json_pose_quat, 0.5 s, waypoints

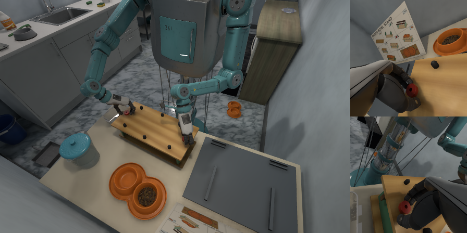R 444 -131 147, 0 -1 -100, -65 76 -1, 35, tips 15 22 124, 21 71 125, 4 72 126. L 423 227 145, 0 0 -100, -64 -77 0, 34, tips 15 -22 124, 21 -71 125, 4 -72 125. Base. Camera 789 424 787, -54 -37 -76, -53 85 -3
{"right": {"position": [0.444, -0.131, 0.147], "rotation": [0.001, 0.348, -0.937, 0.003], "gripper": 0.035, "thumb": [0.015, 0.022, 0.124], "index": [0.021, 0.071, 0.125], "middle": [0.004, 0.072, 0.126]}, "left": {"position": [0.423, 0.227, 0.145], "rotation": [0.001, -0.941, 0.339, 0.002], "gripper": 0.034, "thumb": [0.015, -0.022, 0.124], "index": [0.021, -0.071, 0.125], "middle": [0.004, -0.072, 0.125]}, "base": [0.000, 0.000, 0.000]}

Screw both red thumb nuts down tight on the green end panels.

{"right": {"position": [0.443, -0.132, 0.145], "rotation": [-0.003, 0.340, -0.941, 0.003], "thumb": [0.014, 0.021, 0.124], "index": [0.021, 0.072, 0.126], "middle": [0.004, 0.070, 0.126]}, "left": {"position": [0.425, 0.228, 0.145], "rotation": [0.001, -0.938, 0.348, 0.002], "gripper": 0.033, "thumb": [0.015, -0.023, 0.124], "index": [0.021, -0.070, 0.125]}}
